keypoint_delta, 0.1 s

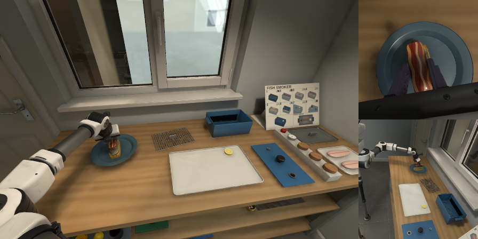R -370 520 573, -18 86 47, 93 0 37, 35. Base. Camera 605, 0 56 83, 100 0 0

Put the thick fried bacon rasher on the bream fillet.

R500504500504500502496500498
